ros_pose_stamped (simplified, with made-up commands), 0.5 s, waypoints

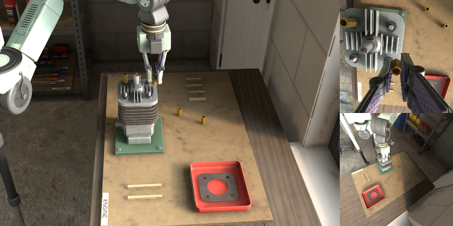R 640 17 264, 0 0 -100, 100 10 0, 12. Base. Camera 593 -1036 1005, 7 76 -64, 100 -7 2
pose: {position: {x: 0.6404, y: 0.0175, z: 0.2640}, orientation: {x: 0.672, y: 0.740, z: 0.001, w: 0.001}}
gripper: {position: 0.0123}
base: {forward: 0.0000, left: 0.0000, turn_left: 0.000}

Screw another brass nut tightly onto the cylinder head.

pose: {position: {x: 0.6257, y: 0.0051, z: 0.2503}, orientation: {x: 0.572, y: 0.820, z: -0.004, w: -0.002}}
gripper: {position: 0.0005}
base: {forward: 0.0001, left: 0.0001, turn_left: 0.000}
